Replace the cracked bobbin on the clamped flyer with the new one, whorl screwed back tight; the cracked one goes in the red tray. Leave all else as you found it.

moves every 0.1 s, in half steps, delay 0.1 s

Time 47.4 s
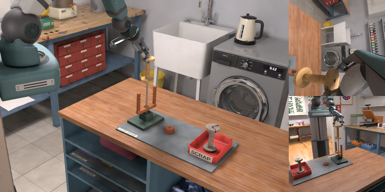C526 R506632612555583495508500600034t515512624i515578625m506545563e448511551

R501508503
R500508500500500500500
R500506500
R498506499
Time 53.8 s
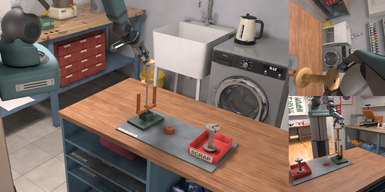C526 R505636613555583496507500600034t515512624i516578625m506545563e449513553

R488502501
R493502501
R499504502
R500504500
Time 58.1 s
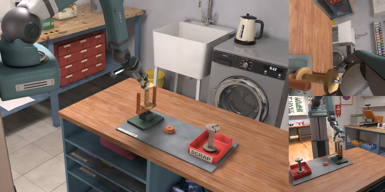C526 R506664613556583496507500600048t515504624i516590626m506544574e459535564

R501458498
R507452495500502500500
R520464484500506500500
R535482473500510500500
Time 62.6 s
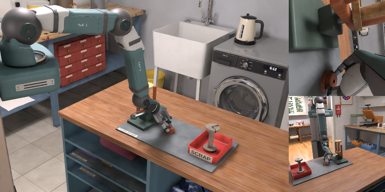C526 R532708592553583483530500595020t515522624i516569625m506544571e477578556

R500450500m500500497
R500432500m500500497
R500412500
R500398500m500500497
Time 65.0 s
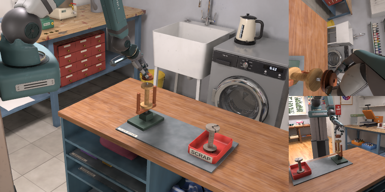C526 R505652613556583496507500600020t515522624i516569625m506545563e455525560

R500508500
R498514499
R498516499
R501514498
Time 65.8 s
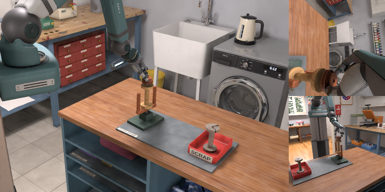C526 R505656613556583496507500600020t515522624i516569625m506545563e456528562

R500508500
R500506500
hold
R500500500
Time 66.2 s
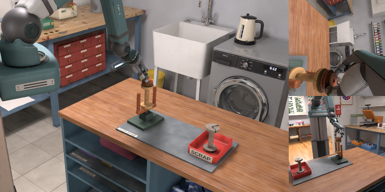C526 R505657613556583496507500600020t515522624i516569625m506545563e457529562

hold
Rt504520495
Rt503515497i502484496
R500502500t500505499i500495499
R500504500t499499500i500501500
R500504500t499497500i500503500
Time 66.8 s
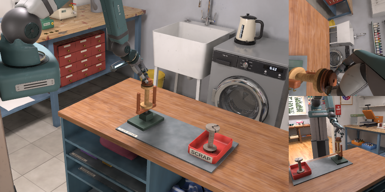C526 R505658613556583496507500600021t516522624i515569625m506545563e457530562

Rt499496500i500506500
Rt499485500i500516500m500499505
Rt500484500m500498507
Rt500491500m500498507
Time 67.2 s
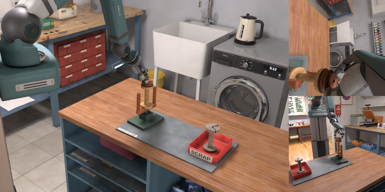C526 R505658613556583496507500600036t515512625i515581626m506544566e457530562

R500498500501502503500m500500506
R500498500501506507500m500501504
R503498499501512514500t500501500m500501503
R504500500503518520500
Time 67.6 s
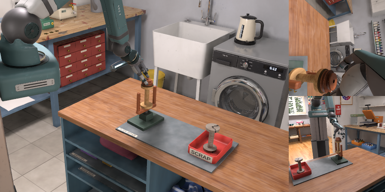C526 R505658613552585495510500599044t515506624i515586625m506543573e457529562

R504500500503522524500
R504498500505524525500
R504498500506526523500
R505500498507526522500
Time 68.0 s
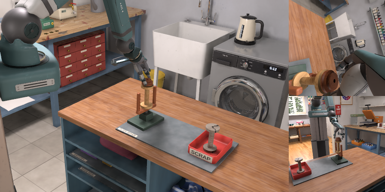C526 R506658613536593490527500596043t515507624i515586625m506544574e458528561

R505504498507526520500
R505506498509528521500
R503508499510528519500
R503508499509522514500
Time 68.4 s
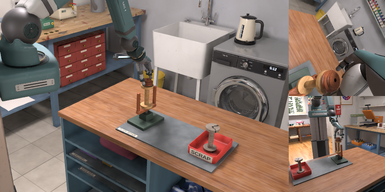C526 R506659613519598490546500589043t515507624i515586625m506544574e459529560

R503506499506516510500
hold
hold
R500500500500500500500
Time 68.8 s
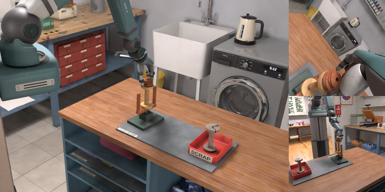C526 R506660613511599493554500584043t515507624i515586625m506544574e459530560

hold
R499500497
R494502490
R492500482500502500500
R502500467500506500500
R515500456500508500500
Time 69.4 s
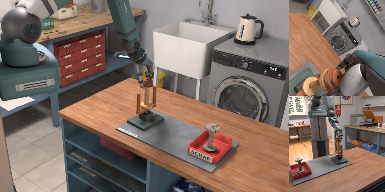C526 R505660610511599493555500583044t515507624i515588625m506544574e460529559

R511502449500508500500i500496500
R498502449500506500500i500494501
R478500456i500493501
R461500470i500493501
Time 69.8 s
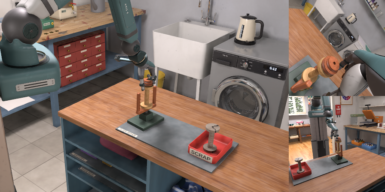C526 R507661600511599492560499580045t515507624i515590625m506544574e461526555

R454500489499494502500i501493500
R449502507497490501500
R455502526498488499500i502499500
R465502540500488500500i502503500
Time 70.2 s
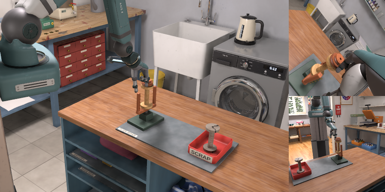C526 R497661598511599492556500583040t515507624i514580625m506544574e458524557

R481502549500490500500i502505500
R499500549500494500500i501507500
R520498543i500508500
R534500530i499508500
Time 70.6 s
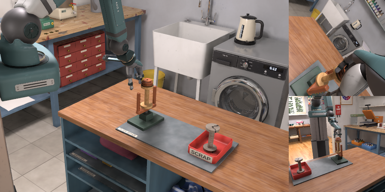C526 R495661608512599493551500586041t515507624i517581625m506544574e456526560

R546500511500506500500i498508500
R551500493500510500500
R546500473500510500500
R535500460500510500500i498497500
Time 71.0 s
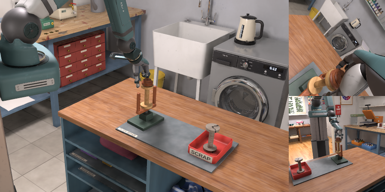C526 R504661610512599493554500584046t515507624i516592625m506544574e460528559

R517500452500510500500i498495500
R500502450500508500500i499493500
R481502456i500492500
R465500468500500500500i501492501
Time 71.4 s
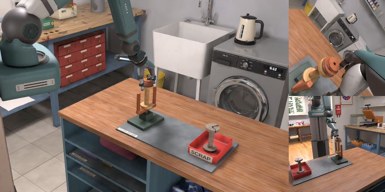C526 R506661600511599492560500580046t515507624i514591625m506544574e461527555

R455500487500494500500i502492501
R449500507498490499500
R453502525497488501500
R463502539499488502500i502502500
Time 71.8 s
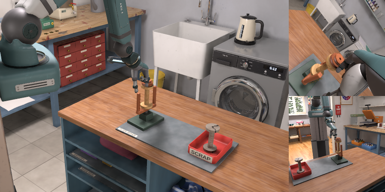C526 R497661598512599493556500583040t515507624i514580625m506544574e458525557

R482502547500490500500i502505500
R499500549500492500500i501506500
R518500542500498500500i500509500
R534500530i499508500
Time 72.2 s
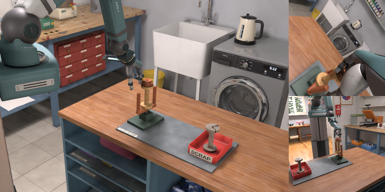C526 R495661608512599493551500586040t515507624i517581625m506544574e456527561

R546500511500506500500i498508500
R551500493500508500500i498505500
R546502473500510500500
R535502460500512500500i498498500
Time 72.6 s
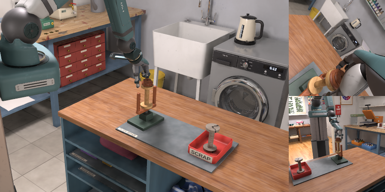C526 R504661610512599492554500584046t515507624i516592625m506544574e460529559

R518500450500510500500i498495500
R500500450500508500500i499493500
R481500456i500492500
R465500468500500500500i501492500
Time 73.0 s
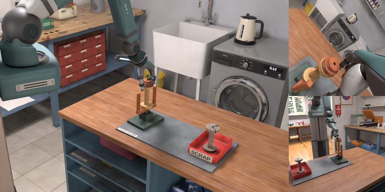C526 R506661601511599492560500580046t515507624i513591625m506544574e461527556

R455500487500494500500i502492500
R450502505498490499500
R453502525500488500500i503499501
R463502539500488500500i502502501
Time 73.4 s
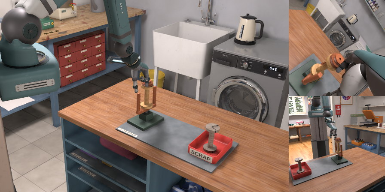C526 R498661598512599493556500583040t515507624i514580625m506544574e458525557

R482502547499490502500i502505501
R500500547499494502500i501507501
R518500542i500509500
R533500531i499509500
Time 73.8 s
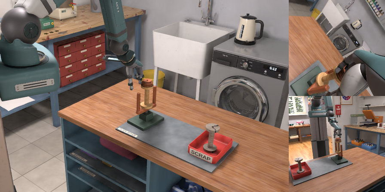C526 R495661607512599493551500586041t515507624i517581626m506544574e456527561

R547500514500504500500
R551500498500508500500i498505499
R536500492
Ri498499499
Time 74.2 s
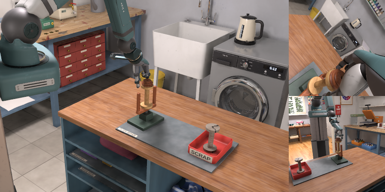C526 R504661610511599492554501584045t515507624i516591625m506544574e459529560

Ri499498500
Ri499497500
R503500495i500496501
R511500479500506500500i500495501
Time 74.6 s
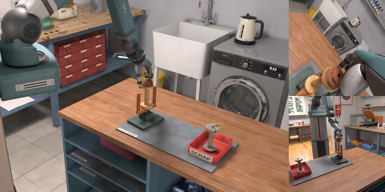C526 R504661610511599492554500584045t515507624i514590625m506544574e459529560

R520500463502508501500
R512502452500508500500i500493500
R500502450500506500500i500492500
R481500456i501491500
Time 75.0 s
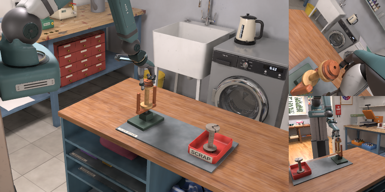C526 R507661603511599492558500581045t515507624i514590625m506544574e462528556

R464500469
R457500488500496500500i502495501
R452502504500492500500i502497501
R455502521500490500500i502500501
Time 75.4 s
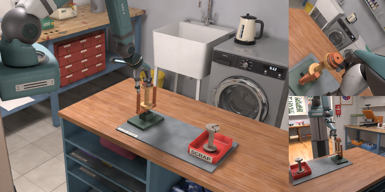C526 R500661597511599493558499581040t515507624i514581625m506544574e459525556

R463502535499488502500i501503500
R478500545499490502500i501505500
R495500547500492500500i500506500
R515500540i500506500
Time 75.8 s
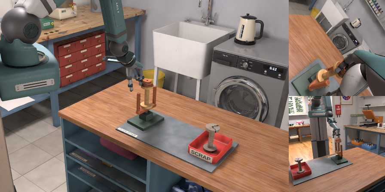C526 R494661605512599493552500585040t515507624i516581626m506544574e456526560

R530500532500500500500i499506499
R542500518500504500500
R548500499500508500500i498504499
R548500478500510500500
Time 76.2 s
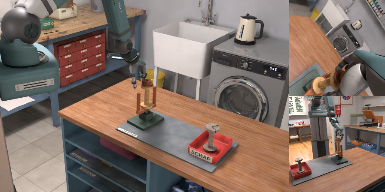C526 R500661611512599492552500585044t515507624i517589625m506544574e458529560

R542500464500512500500i497498500
R526500452500510500500i498495500
R507500449500508500500i499493501
R489498453i500492501
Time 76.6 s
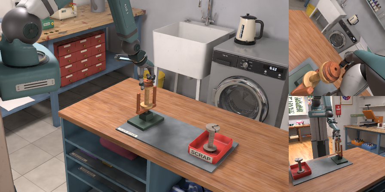C526 R507661604511599492558500582046t515507624i514592624m506544574e462528557

R476500460500504500500i501492501
R484500466500504500500i501492501
R503500474500504500500i502494501
R526500503i501500500
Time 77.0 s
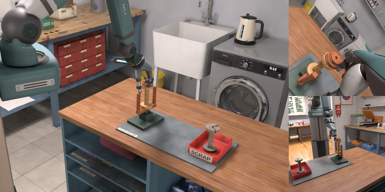C526 R504661596511599492560500580042t515507624i514584626m506544574e462526554

R540502531i501503500
R531500553500496500500
R510500562500492500500
R485500558500490500500
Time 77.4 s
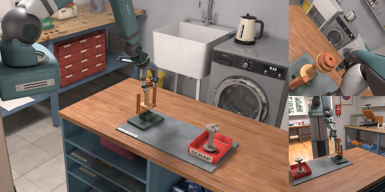C526 R510661604511599492559500580043t515507624i515585626m506544574e462530557

R469498549501488498500
R475500530498486495500
R489500512495484493500
R497502501493486492500
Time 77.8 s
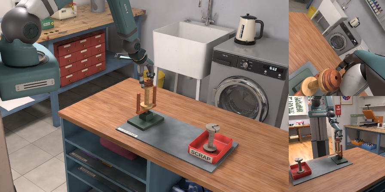C526 R506661612514599492552500586043t515507624i515586626m506544574e460531560

R500500500496488491500
hold
hold
hold
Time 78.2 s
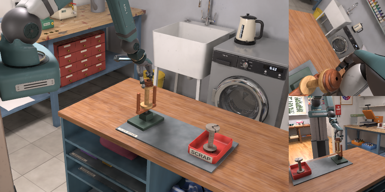C526 R506661612519598490545500589043t515507624i515586626m506544574e460531561

hold
R498502499497492494500
R498502499495484488500
R496502500493478483500
